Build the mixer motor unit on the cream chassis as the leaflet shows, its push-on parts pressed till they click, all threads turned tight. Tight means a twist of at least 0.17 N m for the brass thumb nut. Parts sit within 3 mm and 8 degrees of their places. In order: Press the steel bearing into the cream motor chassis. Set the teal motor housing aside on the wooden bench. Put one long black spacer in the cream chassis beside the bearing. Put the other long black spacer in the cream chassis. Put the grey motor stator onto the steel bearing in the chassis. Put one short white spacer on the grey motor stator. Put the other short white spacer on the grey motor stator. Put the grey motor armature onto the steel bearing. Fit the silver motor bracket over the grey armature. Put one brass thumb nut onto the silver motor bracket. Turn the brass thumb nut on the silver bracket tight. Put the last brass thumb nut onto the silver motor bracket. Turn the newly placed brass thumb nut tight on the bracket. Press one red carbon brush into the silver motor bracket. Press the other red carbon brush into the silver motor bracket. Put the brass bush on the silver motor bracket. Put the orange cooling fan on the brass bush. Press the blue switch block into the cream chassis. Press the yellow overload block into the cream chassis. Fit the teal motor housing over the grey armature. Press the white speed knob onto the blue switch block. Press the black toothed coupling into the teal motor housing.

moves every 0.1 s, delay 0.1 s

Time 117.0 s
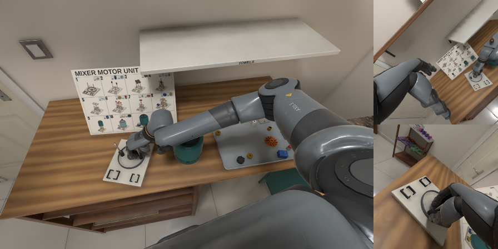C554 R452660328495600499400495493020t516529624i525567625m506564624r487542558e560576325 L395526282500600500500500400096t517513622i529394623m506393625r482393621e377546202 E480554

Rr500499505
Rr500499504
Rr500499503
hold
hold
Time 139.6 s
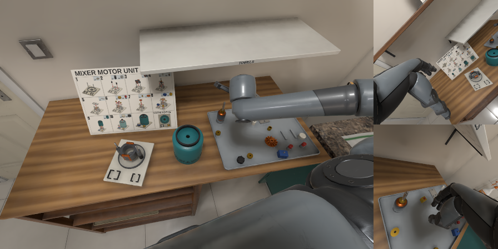C554 R559633365499600499573501568022t517528623i525566625m506566625r487540567e610549301 L395526282500600500500500400096t517513622i529394623m506393625r482393621e377546202 E480554

R543528513500509500500
R538533512501508500500
R531539509500506499500
R525539508500503499500
R515531505501501500500
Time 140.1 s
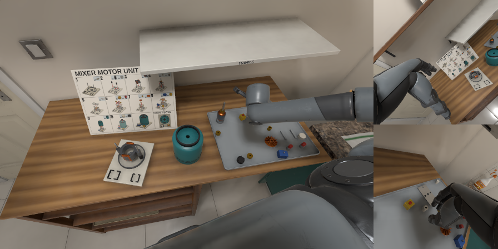C554 R580651372499600499582501557022t517527623i525566625m506566625r487540567e611552300 L395527282500600500500500400096t517513622i529394623m506393625r482393621e377546202 E480554

R508521502
R503510500
R501503500
hold
hold
hold
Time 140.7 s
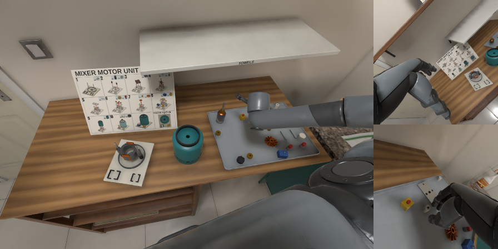C554 R583658373499600500582501557022t517527623i525566625m506566625r487540567e610558300 L395527282500600500500500400096t517513622i529394623m506393625r482393621e377546202 E480554

R501504506
R502509512500501500500
R501513512
R500514509
R500513504
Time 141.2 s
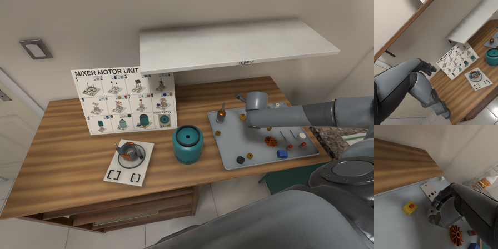C554 R584663377499600500583501556022t517527623i525566625m506566625r487540567e608561302 L395526282500600500500500400096t517513622i529394623m506393625r482393621e377546202 E480554

R501511500
R501507499
hold
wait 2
R500501500
R500503500
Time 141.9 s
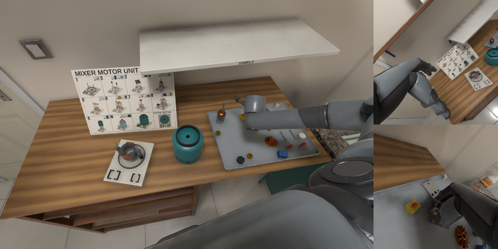C554 R584667378499600500583501556022t517527623i525566625m506566625r487540567e606565303 L395527282500600500500500400096t517513622i529394623m506393625r482393621e377546202 E480554

R500505500500500499500
R499505499
R499505499
R500500500
hold
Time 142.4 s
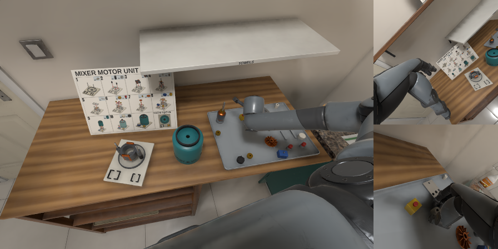C554 R584668378500600500583500556022t517528623i525566625m506566625r487540567e605566304 L395527282500600500500500400096t517513622i529394623m506393625r482393621e377546203 E480554

hold
hold
hold
hold
R499499499500499500500
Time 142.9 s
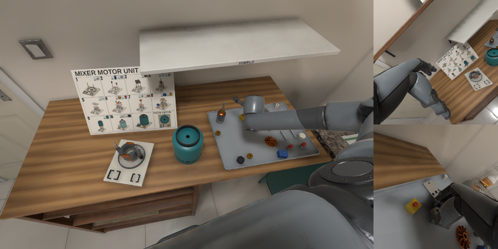C554 R584668378500600500583500556022t517527623i525566625m506566625r487540567e605566303 L395527282500600499500499400096t517513622i529394623m506393625r482393621e377546202 E480554

R499498499500499501500t500503500i500496500m500497500
R500498499t500505500i499494500m500495500
Rt500505500m500495500
Rt500505500i499494500m500494500
Rt500504500i499494500m500494500
